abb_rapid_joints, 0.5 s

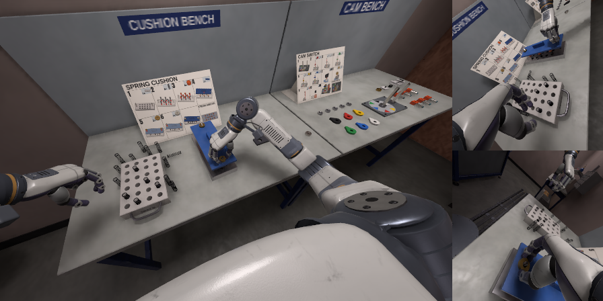R joints 33 37 -24 107 81 -95 -47, 469 -173 104, 0 0 -100, 0 100 0, 22, tips 16 27 125, 25 64 126, 7 64 125, -10 42 56, -22 42 51. L joints 56 76 -51 130 84 -63 7, 434 232 193, -1 0 -100, -70 71 0, 25, tips 15 -27 124, 24 -67 125, 6 -67 126, -10 -40 66, -21 -39 59. Torso joints 719. Base. Camera 120 -32 587, 59 -27 -76, -41 -91 0
T_ROB_R: MoveAbsJ [33.0,36.8,-23.7,107.0,80.9,-95.5,-47.2], vmax, fine, tool0;
T_ROB_R: g_MoveTo 22.1;
T_ROB_R: Set_thumb [16.5,27.2,124.6];
T_ROB_R: Set_index [24.7,64.0,125.5];
T_ROB_R: Set_middle [6.7,64.5,125.3];
T_ROB_R: Set_ring [-10.3,41.9,56.1];
T_ROB_R: Set_little [-22.0,42.0,50.9];
T_ROB_L: MoveAbsJ [56.5,75.7,-51.1,129.9,84.1,-63.2,6.6], vmax, fine, tool0;
T_ROB_L: g_MoveTo 25.2;
T_ROB_L: Set_thumb [14.9,-26.9,124.4];
T_ROB_L: Set_index [23.6,-67.2,125.1];
T_ROB_L: Set_middle [6.0,-67.0,125.6];
T_ROB_L: Set_ring [-10.2,-40.1,65.7];
T_ROB_L: Set_little [-21.1,-39.4,59.2];
Set_torso [718.8];
Set_base [0.0,0.0,0.0];

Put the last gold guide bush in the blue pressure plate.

T_ROB_R: MoveAbsJ [33.2,36.7,-23.7,106.9,80.9,-95.5,-47.2], vmax, fine, tool0;
T_ROB_R: g_MoveTo 20.5;
T_ROB_R: Set_thumb [16.4,26.1,124.6];
T_ROB_R: Set_index [24.6,65.0,125.5];
T_ROB_R: Set_middle [6.5,65.5,125.3];
T_ROB_R: Set_ring [-10.3,41.1,56.1];
T_ROB_R: Set_little [-21.6,42.0,50.7];
T_ROB_L: MoveAbsJ [56.5,75.7,-51.1,129.8,84.2,-63.2,6.5], vmax, fine, tool0;
T_ROB_L: g_MoveTo 25.6;
T_ROB_L: Set_thumb [15.0,-27.0,124.4];
T_ROB_L: Set_index [23.5,-67.1,125.1];
T_ROB_L: Set_ring [-10.3,-40.0,65.7];
T_ROB_L: Set_little [-21.5,-39.4,58.5];
Set_base [-0.1,-0.2,0.0];
